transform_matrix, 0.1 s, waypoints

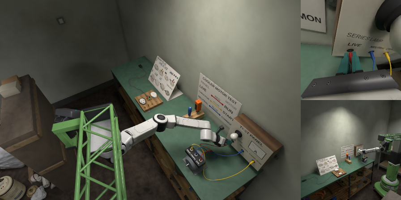R 393 -762 135, -10 -82 -57, -83 -25 50, 12. Base. Camera -170 -177 1336, 69 -8 -72, -21 -97 -10
matrix: 0.552 -0.828 -0.101 0.393 -0.520 -0.247 -0.818 -0.762 0.652 0.504 -0.567 0.135; gripper: 0.012
base: 0.000 0.000 0.000

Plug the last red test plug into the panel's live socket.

matrix: 0.553 -0.827 -0.099 0.398 -0.517 -0.248 -0.819 -0.774 0.653 0.504 -0.565 0.136; gripper: 0.000
base: -0.001 0.000 0.000
